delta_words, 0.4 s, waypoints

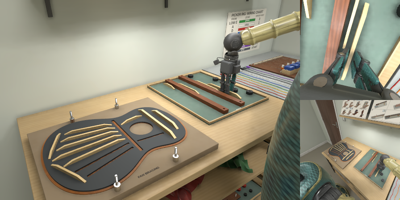R 379 468 1054, 0 100 0, 83 0 55, 19. Base. Camera 501, -1 45 90, 100 2 0

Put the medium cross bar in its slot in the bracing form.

R down 1 close 19 B500500500
